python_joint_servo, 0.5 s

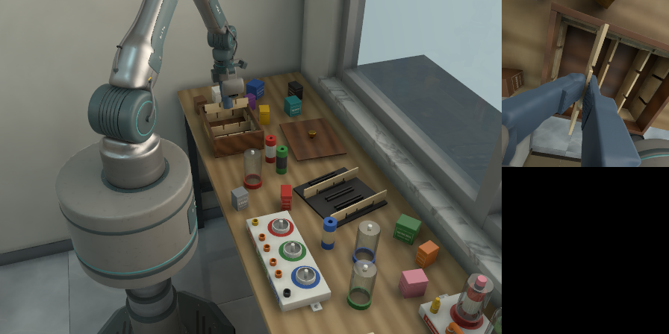R joints -62 43 105 -3 31 -127, 289 477 106, 3 0 -100, 20 -98 1, 3. Torso joints 217. Base. Camera 249 -1014 1000, 6 78 -62, 100 -9 -1
arm.servo_j([-1.088, 0.750, 1.833, -0.053, 0.547, -2.214])
arm.gripper.move(0.003)
torso.move(0.217)
base.move(0.000, 0.000, 0.000)

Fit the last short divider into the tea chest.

arm.servo_j([-1.118, 0.770, 1.852, -0.182, 0.493, -2.070])
arm.gripper.move(0.000)
